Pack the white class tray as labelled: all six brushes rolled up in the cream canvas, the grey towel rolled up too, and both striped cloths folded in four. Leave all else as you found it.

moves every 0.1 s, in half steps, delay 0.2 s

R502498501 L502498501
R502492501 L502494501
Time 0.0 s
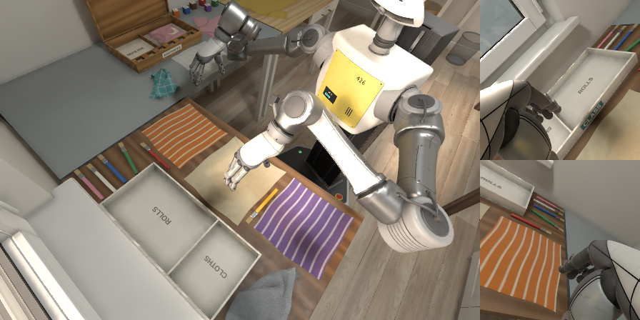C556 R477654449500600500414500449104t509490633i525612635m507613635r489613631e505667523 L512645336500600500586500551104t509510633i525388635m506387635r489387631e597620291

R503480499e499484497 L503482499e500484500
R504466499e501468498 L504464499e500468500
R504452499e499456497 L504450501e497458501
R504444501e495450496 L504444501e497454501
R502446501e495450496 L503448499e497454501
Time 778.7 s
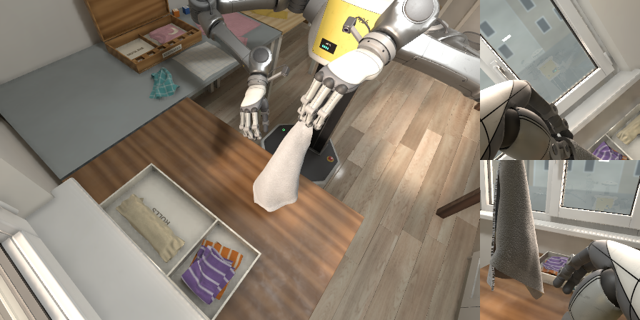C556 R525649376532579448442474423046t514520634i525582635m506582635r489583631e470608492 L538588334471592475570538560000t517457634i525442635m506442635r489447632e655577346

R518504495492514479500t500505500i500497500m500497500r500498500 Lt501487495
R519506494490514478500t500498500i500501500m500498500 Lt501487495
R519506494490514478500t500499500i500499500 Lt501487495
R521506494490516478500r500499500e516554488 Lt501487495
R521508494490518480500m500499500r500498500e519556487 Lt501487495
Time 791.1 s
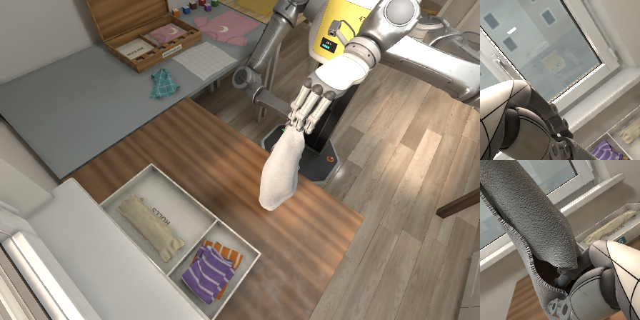C556 R548660345530540414406498466000t518546633i526559636m506560635r489554631e514669468 L532592333474593476566536566000t517457634i525442635m506442635r489447632e646579345

R493490534508496507500t503525488 L475512500502490501500t501487495
R491488533508496507500t503525488 L475514500502490501500t501487495
R491488533508496507500t503525488e473484512 L477514501502490501500t501487495
R491488533508498507500t503525488e472482510 L477514501502490501500t501487495
R490488530510498507500t503525488 L477514499502490501500t501487496
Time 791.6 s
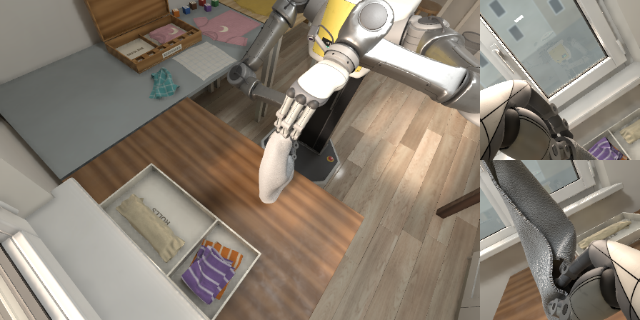C556 R546658354530549418407494463000t518546633i526559636m506560635r489554631e508667472 L526596332476594476559534573000t517457634i525442635m506442635r489447632e637581346

R491486529510496509500t503525488 L477514501504492501500t501487496
R491486529510496509500t503525488 L477514501504492501500t501487495
R490488530510498507500t503525488 L479514500504490501500t501487495
R489486528510498509500t503525488 L479516500502490501500t501487495
R489484526510496509500t503525488 L477516499502492501500t501487495
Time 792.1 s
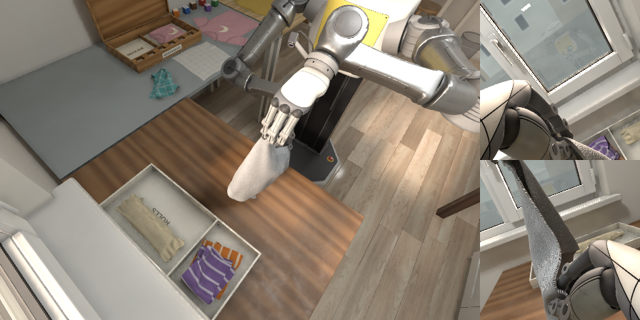C556 R543656362528558424409491460000t518546633i526559636m506560635r489554631e502663474 L519600331478595477552531579000t517457634i525442635m506442635r489447632e629583348

R491484527510496509500t503525488e476474503 L477516501504492501500t501487495
R489482528510498509500t503525488 L479514501503492503500t501487495
R489480526511498510500t503525488 L479516501503492503500t501487495
R490476524511498510500t503525488 L479516500504492501500t501487495
R492474525511498512500t503525488 L477516499504490501500t501487495
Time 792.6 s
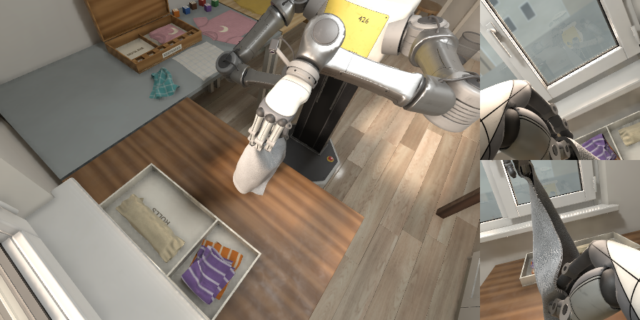C556 R540652370524567430411487457000t518546633i526559636m506560635r489554631e496657475 L513605331478595479545529584000t517457634i525442635m506442635r489447632e621586350

R490476524513498513500t503525488 L477518499505492504500t501487495
R490474524513498513500t503525488 L479518501505492504500t501487495
R492472525513496513500t503525488e477462493 L479518501503492503500t501487495e471508512
R490470524513498513500t503525488e477460493 L479518500503492503500t501487495
R488468524513498513500t503525488e482462490 L479518501505492504500t501487495
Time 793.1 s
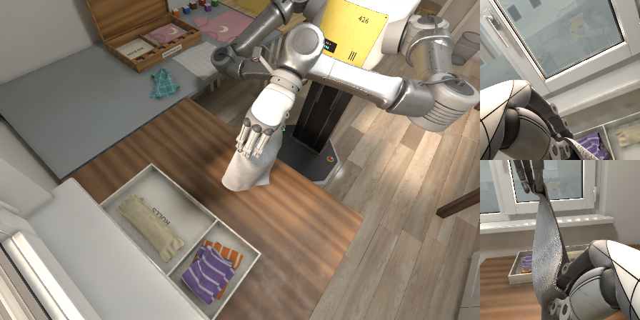C556 R537646376517577438413482453000t518546633i526559636m506560635r489554631e491649473 L506611330478596481538526589000t517457634i525442635m506442635r489447632e614589352

R491466522512498514500t503525488e485462489 L479518500505492504500t501487495
R491466522512498514500t503525488e485460487 L479518500505492504500t501487495
R491466522512500514500t503525488e485460489 L479518500505492504500t501487495
R489464520512500514500t503525488 L479520501505492504500t501487495
R489462520512498514500t503525488 L481520500505492504500t501487495
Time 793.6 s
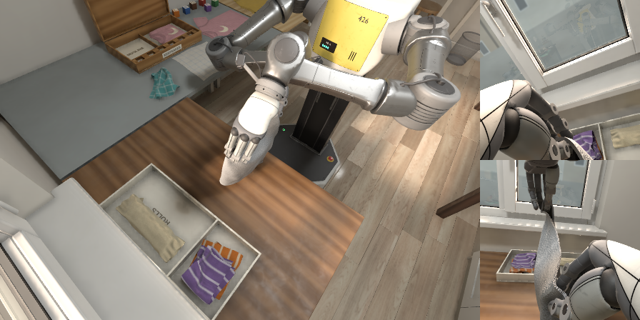C556 R533638383508585448417477449000t518546633i526559636m506560635r489554631e487638470 L500616330476596484530522593000t517457634i525442635m506442635r489447632e607592355

R491462520514500515500t503525488 L481520500504492506500t501487495
R489462520513500517500t503525488e487450487 L479520500504492506500t501487495
R490460518512500516500t503525488e479426493 L479520501504492506500t501487495
R491466516510500514500t503525488e477416499 L482516503503494503500t501487495
R496480511t503525488i495482492e487446502 L493508502501498503500t501487495
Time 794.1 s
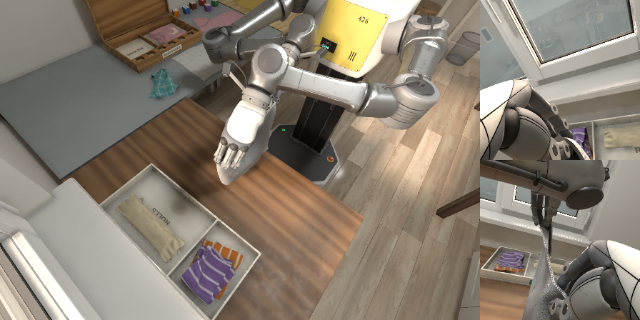C556 R529629388495591458421471446000t518546633i526559636m506560635r489554631e483624467 L493622329474596488522519596000t517457634i525442635m506442635r489447632e601595359

Rt503525488 Lt501487495
R504498501t503525488 Lt502484495i498509497m500504498
Rt503525488 Lt502481493i497511496
Rt503525488 Lt502478491i497512495m500505497
Rt503525488 Lt503476490i497513495m500506497
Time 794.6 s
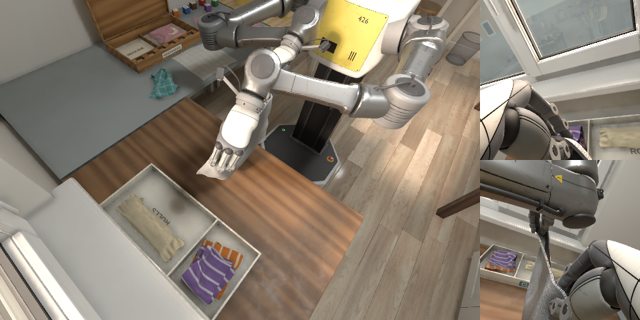C556 R528625390491592461422469445000t518547633i523561636m506560635r489554631e482617467 L491624330473595488520518596000t517457634i526442635m506442635r489447632e600596360

Rt503525488 Lt503474488i497515493m500507496
Rt503525488 Lt503471487i496516493m500508496
Rt503525488 Lt503471487
Rt503525488 Lt503471487m499508496
Rt503525488 Lt503472487i499517493
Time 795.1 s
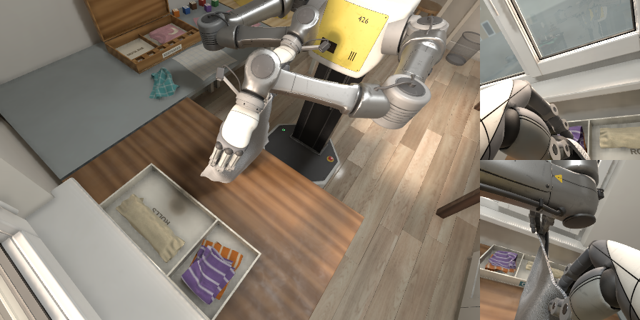C556 R528625390491592461422469445000t518547633i523561636m506560635r489554631e482617467 L491624330473595488520518596000t517456634i523442635m507442635r489447632e600596360

Rt503525488 Lt503472487
Rt503525488 Lt503472487i498518492
Rt503525488 Lt503471486r500501500
Rt503525488 L502498501t503472486
Rt503525488 Lt503472487m500509496
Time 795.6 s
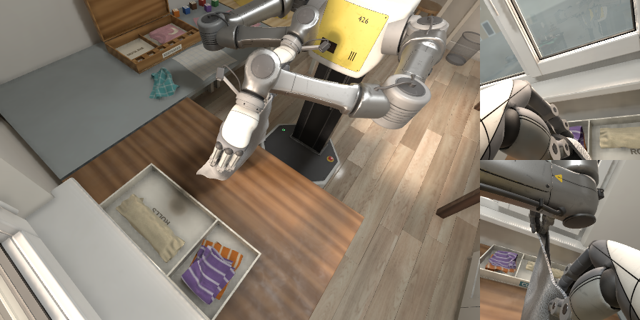C556 R528625390491592461422469445000t518547633i523561636m506560635r489554631e482617467 L491624330473595488520518596000t518455634i524443636m506442635r489447632e600596360

Rt503525488 Lt503472487
Rt503525488 Lt503472487
Rt503525488 Lt503472487
Rt503525488 Lt503472487
Rt503525488 Lt503472487
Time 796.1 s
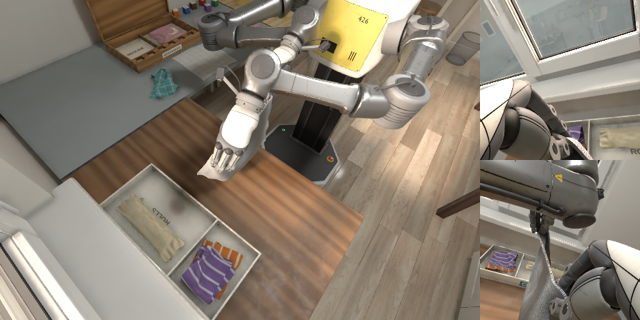C556 R528625390491592461422469445000t518547633i523561636m506560635r489554631e482617467 L491624330473595488520518596000t518455634i523442636m507442635r489448632e600596360

Rt503525488 Lt503472487
Rt503525488 Lt503472487
Rt503525488 Lt503472487
Rt503525488 Lt503472487
Rt503525488 Lt503472487
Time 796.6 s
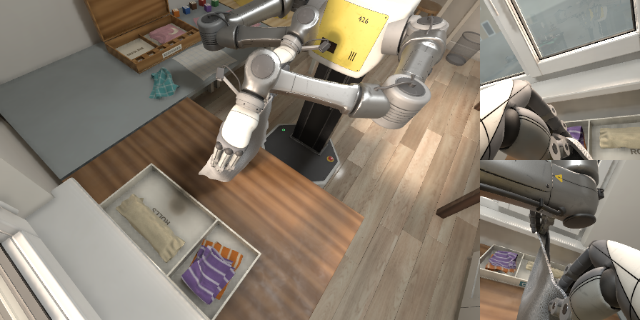C556 R528625390491592461422469445000t518547633i523561636m506560635r489554631e482617467 L491624330473595488520518596000t518455634i523442636m507442635r489448632e600596360

Rt503525488 Lt503472487
Rt503525488 Lt503472487
Rt503525488 Lt503472487
Rt503525488 Lt503472487
Rt503525488 Lt503472487
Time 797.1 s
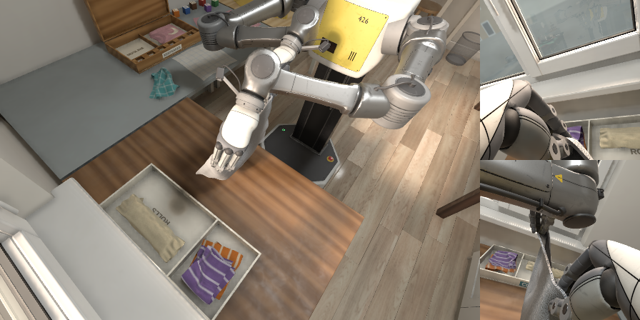C556 R528625390491592461422469445000t518547633i523561636m506560635r489554631e482617467 L491624330473595488520518596000t518455634i523442636m507442635r489448632e600596360

Rt503525488 Lt503472487
Rt503525488 Lt503472487
Rt503525488 Lt503472487
Rt503525488 Lt503472487
Rt503525488 Lt503472487
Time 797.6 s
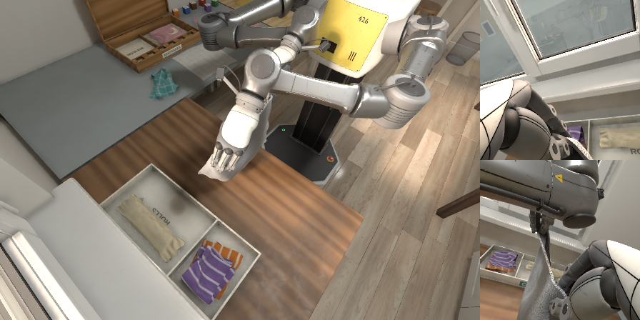C556 R528625390491592461422469445000t518547633i523561636m506560635r489554631e482617467 L491624330473595488520518596000t518455634i523442636m507442635r489448632e600596360

Rt503525488 Lt503472487
Rt503525488 Lt503472487
Rt503525488 Lt503472487
Rt503525488 Lt503472487
Rt503525488 Lt503472487
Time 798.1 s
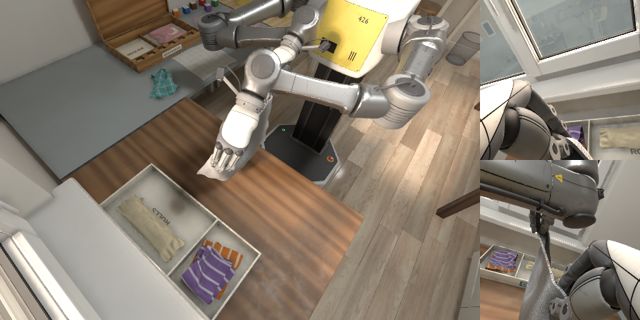C556 R528625390491592461422469445000t518547633i523561636m506560635r489554631e482617467 L491624330473595488520518596000t518455634i523442636m507442635r489448632e600596360

Rt503525488 Lt503472487
Rt503525488 Lt503472487
Rt503525488 Lt503472487
Rt503525488 Lt503472487
Rt503525488 Lt503472487
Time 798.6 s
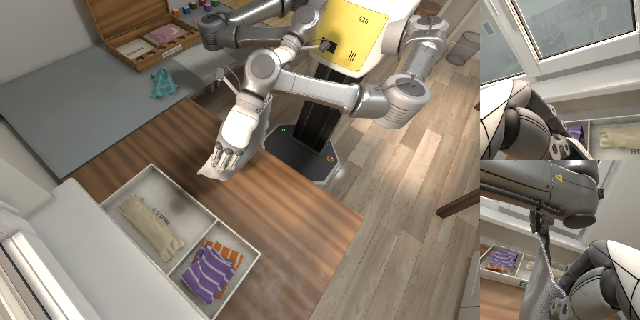C556 R528625390491592461422469445000t518547633i523561636m506560635r489554631e482617467 L491624330473595488520518596000t518455634i523442636m507442635r489448632e600596360

Rt503525488 Lt503472487
Rt503525488 Lt503472487
Rt503525488 Lt503472487
Rt503525488 Lt503472487
R506506500503500503500t503525488e499488497 L502508501503494499500t503472487
R509518499506502506500t503525488e501476492 L504520499505488497500t503472487
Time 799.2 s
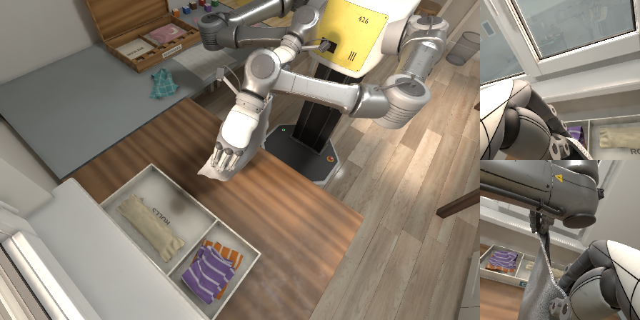C556 R528625390491592461422469445000t518547633i523561636m506560635r489554631e482617467 L491624330473595488520518596000t518455634i523442636m507442635r489448632e600596360

R509522497508504507500t503525488e502472488 L507526498506484496500t503472487
R509524497509502505500t503525488e504476489 L508526494508484496500t503472487
R514524496507502504500t503525488e504478487 L509526497508486496500t503472487
R516524495507502504500t503525488e507484483 L511528497505486497500t502477490i499514494m499507496
R516526495505500504500t503525488e509482484 L512528495503486499500t502477490
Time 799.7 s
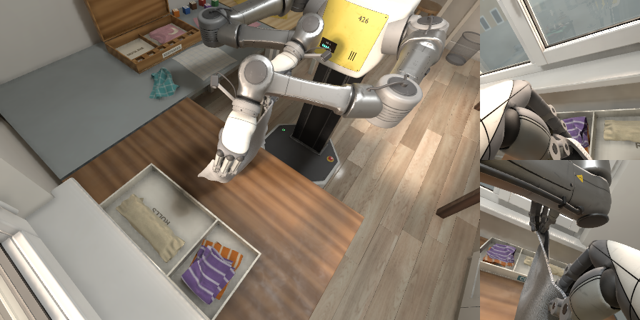C556 R529631389486594467423469445000t518547633i523561636m506560635r489554631e483610463 L492631329477597491509512599000t518455634i523442636m507442635r489448632e596599362

R517526493t503525488e503476490 L514528494503488499500t502483493i500511495m499505497
R519526494502498501500t503525488e506474487 L516528495501488498500t501487496i500509497m500504498
R521526492t503525488e506476487 L516528495500490500500t501485494i499511496m500505498
R526528492500498500500t503525488e509476484 L519528494500490500500t502481493i498513495m500506497
R528528490t503525488e516474476 L524530491500490500500t502478491i498514494m499507497
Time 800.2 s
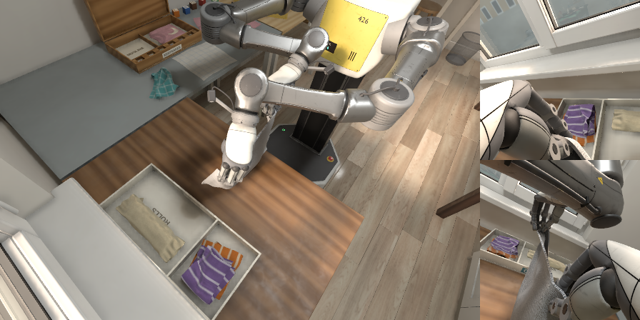C556 R533639387484594471423469444000t518547633i523561636m506560635r489554631e485604459 L496639327479597491497509600000t518456634i525441636m507441635r489448632e596603363

R532528487500498500500t503525488e519478473 L526530490500490500500t503475489i497516493m499508496
R534530486500496500500t503525488e520478471 L527530488500490500500t503473487i496517492
R536530486500496500500t503525488e522476469 L527532488500490500500t503472486i496518492m500509495
R535528484500496500500t503525488e527476469 L527530488500492500500t503472487
R535528484t503524488e524494470 L527528488500492500500t503472487
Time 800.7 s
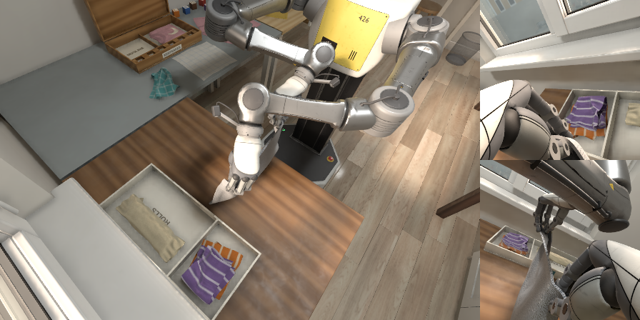C556 R541648383484594470425469442000t518547633i523561636m506560635r489554631e491598451 L502648324480597489488509599000t518455634i523442636m506442635r489448632e599608361

R535530484501496498500t503524488 L528530486500492500500t503472487m499509496
R533532483t503524488 L526532485498494499500t503472487
R533532483500496500500t503524488 L523532487497494501500t503472487
R533534483500496500500t503524488e527520475 L523534487499494502500t503472487
R533534483500496500500t503524488 L526532483500494500500t503472487
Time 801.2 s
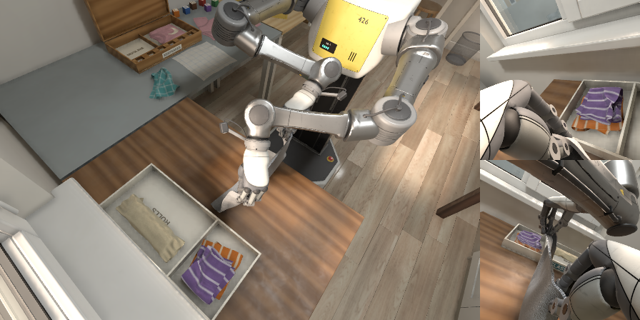C556 R549657378485594470426469440000t518547633i523561636m506560635r489554631e498601443 L509657320481597487481509598000t518455634i523442636m506442635r489448632e604614358

R535532482498496499500t503524488 L526534483500494500500t503472487e509514497
R535534482498496499500t503524488 L524534485500494500500t503472487
R533534481500496500500t502524488 L524534485500494500500t503472487
R531532481500496500500t502524488 L525532483t503472487
R531530481t502524488 L525530483500496500500t503472487
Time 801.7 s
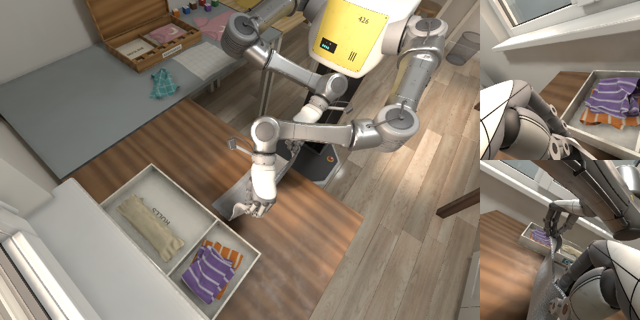C556 R558667372486594469428469438000t518547633i523561636m506560635r489554631e506607437 L516667316482597487476509597000t518455634i523442636m506442635r489448632e608619357

R531530483499496497500t502524488 L523528482t503472487
R529526482t502524488e526514485 L520526483t503472487
R528524484t502524488e526512485 L522526484t503472487
R526524483500498500500t502524489 L522524484t503472487
R526524483500496500500t502524489 L520522483t503472487
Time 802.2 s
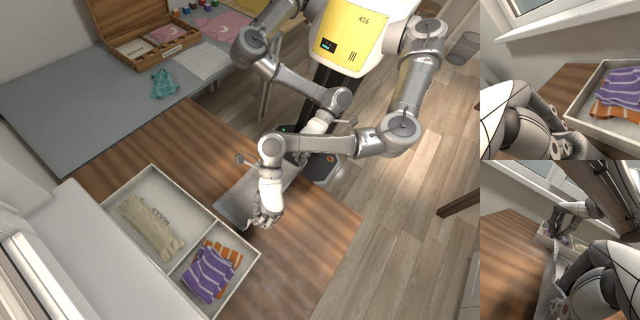C556 R566675366487594469429469437000t518547633i523561636m506560635r489554631e514612432 L522675311482598487474509596000t518455634i523442636m506442635r489448632e613623355

R526522485t502524488 L520522483t503472487
R526520485t502524488 L520520483t503472487
R526520485t502524488 L520518483t503472487e507508498
R524518485t502524488 L520518483t503472487e509506499
R523516487t502524488 L518518485t503472487e509506499
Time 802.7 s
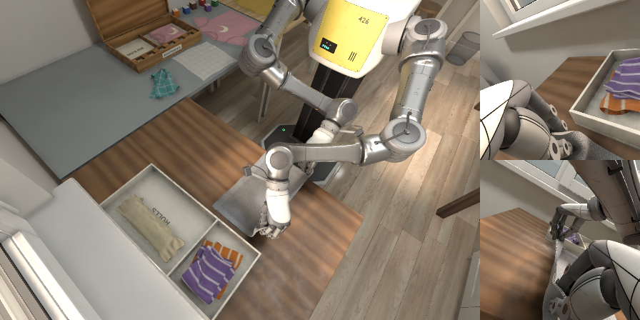C556 R572682360487594469430469435000t518547633i523561636m506560635r489554631e521617429 L528682306482598487474509596000t518455634i523442636m506442635r489448632e618626354

R523516487500498500500t502524488e523524495 L518516485t503472487
R523514487t502524488e522526497 L518512483t503472487
R523512487498498499500t502524488 L520510483t503472487
R523510488t502524489 L519508485t503472487
R523508488t502524489 L517508487t503472487
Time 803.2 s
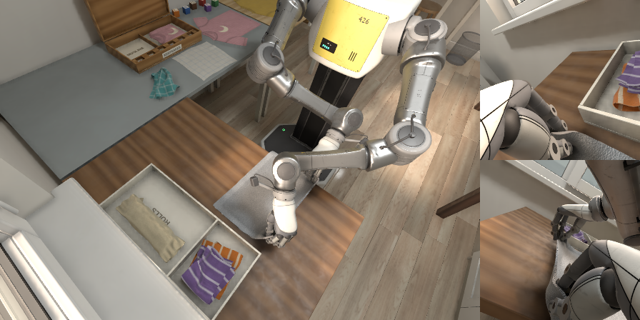C556 R578687356487594469431469435000t518547633i523561636m506560635r489554631e528622427 L533687301482598487474509596000t518455634i523442636m506442635r489448632e623628353

R521506488t502524488 L518506485t503472487
R520506490t502524488 L518506485t503472487
R514504494t502524488 L511502491t503472487
Rt502524488 Lt503472487
Rt502524488 L499496502t503472487
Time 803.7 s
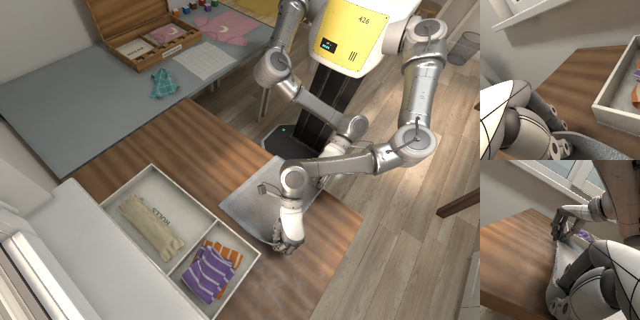C556 R583690351487594469431469435000t518547633i523561636m506560635r489554631e534624426 L538690297482598486474509596000t518455634i523442636m506442635r489448632e626629352

Rt502524488 Lt503472487
Rt502524488 Lt503472487
Rt502524489 Lt503472487
Rt502519491i500483493m500493496r500501500 L497496501t502477490i499514494m500507497r500499500
Rt500507497i501491496m500496498r500504500 Lt501490496i500506497m500502498r500495500
Rt499496501i501497499m500499500r500506500 L497496501t499502500i501499499m500498500r500493500
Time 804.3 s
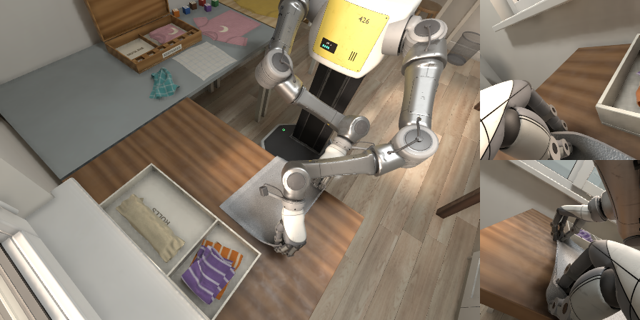C556 R583690351487594468431469435000t518547633i524562636m506560635r489554631e534624426 L539690297482597486474509596000t518455634i524442636m506442635r489448632e627629352

Rt499493502i500498499m500500501r500506500 Lt499504501i500498500m500497500r500493500
Rt499493502 Lt499504501i500499500m501498500
Rt499494501m500501500 Lt500503500
Rt499495500i499500499m500502499r500502500 Lt499503500i499498499m500498500r500497500
Rt500498500 Lt500503500
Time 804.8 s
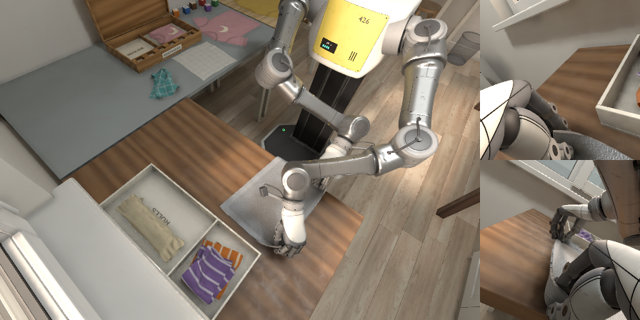C556 R584690351487594469431469435005t517540635i525561636m506561636r489561631e534625426 L539690296482597486474509596005t517460635i525439636m507439635r489440632e626629352

Rt500501500m500501500
Rt500501500i500502500m500502500r500502500 Lm500499500r500499500
R501498503t500499499 L502498501i501499501m500498500r500498500
Rt500499500m500501500
R502498501t500497500i500502500m500502500r500502500 L502496501t500502500i500497500m500497500r500497500
